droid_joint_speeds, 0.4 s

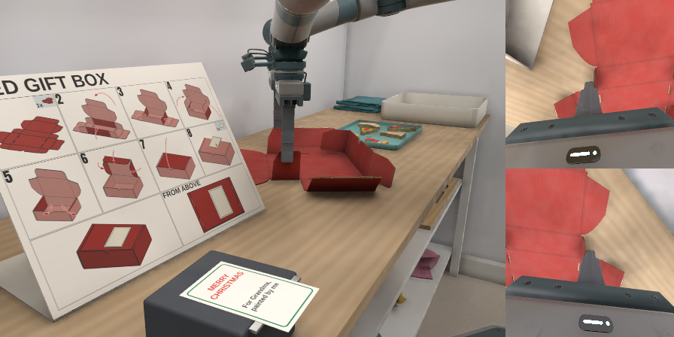R joints 83 14 -104 63 91 -73 25, 727 -86 63, 0 0 -100, 42 -91 0, 0. L joints 82 32 -103 96 81 -74 91, 612 158 62, 0 0 -100, 42 -91 0, 0. Torso joints 716. Base. Camera 298 1039 315, 39 -87 -29, -91 -41 0

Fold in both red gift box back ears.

[-0.19, -0.05, 0.12, -0.10, 0.14, 0.15, -0.11, 1.00, -0.18, -0.07, 0.06, -0.14, -0.14, 0.36, -0.03, 1.00, 0.002, 0.000, 0.000, 0.000]
